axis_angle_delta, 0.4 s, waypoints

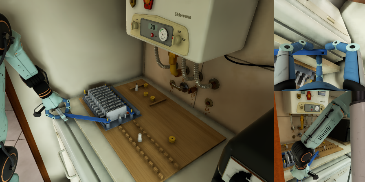R 243 261 -17, 31 -7 -95, 0 100 -7, 35, tips 0 -26 133, 22 13 132, -22 12 132. Base. Camera 119 -526 580, 50 69 -53, 82 -58 1

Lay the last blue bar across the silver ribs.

position: 0.0 0.0 0.0; gripper: 2.5; thumb: 0.0 0.5 0.0; index: -0.4 -0.2 0.0; middle: 0.4 -0.2 0.0
base: 0.0 0.0 0.0
